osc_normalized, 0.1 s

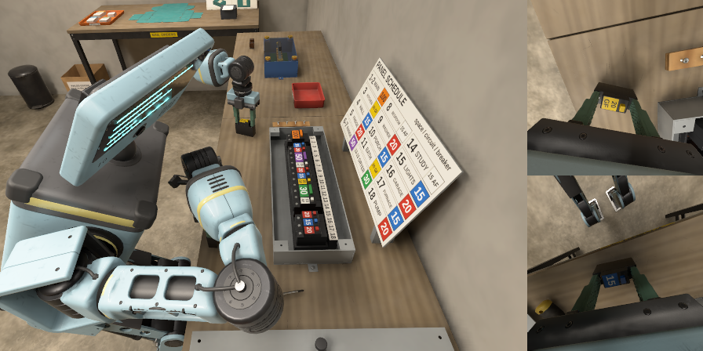R 319 -55 921, 0 1 -100, 25 97 1, 54. L 453 429 920, 0 0 -100, 85 -52 0, 54. Base. Camera 393 -580 1565, 9 73 -68, 99 -15 -2

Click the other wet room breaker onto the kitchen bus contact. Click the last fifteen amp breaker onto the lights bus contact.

[0.000, 0.000, 0.003, 0.000, 0.000, 0.000, 0.42, 0.000, 0.000, 0.003, 0.000, 0.000, 0.000, 0.41, 0.000, 0.000, 0.000]
